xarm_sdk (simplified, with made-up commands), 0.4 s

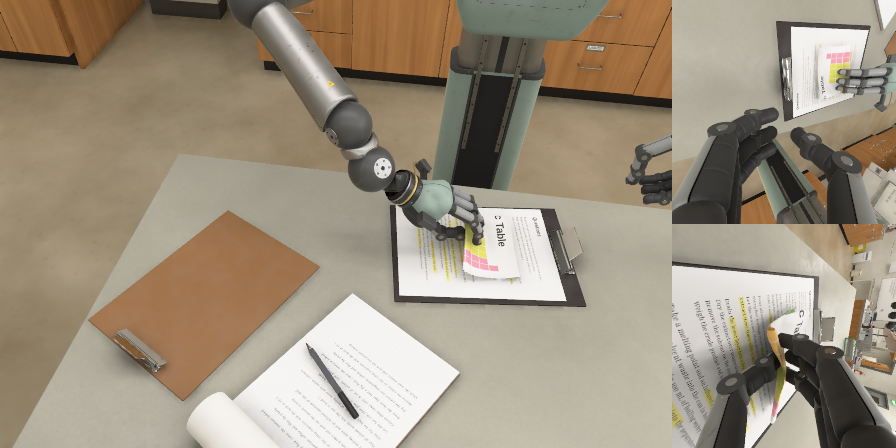R 504 -62 37, -12 79 -61, -8 60 79, 0, tips 0 -9 146, 23 1 145, 0 8 148, -23 1 146. L 466 194 159, -2 -48 -88, -3 -88 48, 15, tips 0 17 145, 23 -15 147, 0 -15 147, -23 -15 147. Camera 1222 -184 781, -68 -12 -73, -17 99 0
right.set_servo_cartesian([504.2, -62.2, 37.4, 127.4, -0.2, -171.7])
right.set_gripper_position(0)
right.move_thumb(0.0, -9.2, 145.8)
right.move_index(23.0, 0.6, 145.5)
right.move_middle(0.0, 8.0, 148.0)
right.move_ring(-23.0, 0.8, 145.9)
left.set_servo_cartesian([465.6, 193.8, 158.6, 151.2, 0.5, -2.0])
left.set_gripper_position(98)
left.move_thumb(0.0, 16.8, 144.6)
left.move_index(23.0, -15.3, 146.9)
left.move_middle(0.0, -15.4, 146.6)
left.move_ring(-23.0, -15.4, 146.6)

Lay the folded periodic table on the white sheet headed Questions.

right.set_servo_cartesian([504.4, -63.2, 35.5, 127.5, -0.2, -171.8])
right.move_thumb(0.0, 3.6, 140.0)
right.move_index(23.0, -2.4, 144.0)
right.move_middle(0.0, -2.0, 143.9)
right.move_ring(-23.0, -2.6, 144.3)
left.set_servo_cartesian([466.0, 192.7, 158.3, 151.5, 0.5, -2.0])
left.set_gripper_position(97)
left.move_thumb(0.0, 16.7, 144.6)
left.move_index(23.0, -15.1, 146.9)
left.move_middle(0.0, -15.6, 147.1)
left.move_ring(-23.0, -15.4, 146.9)
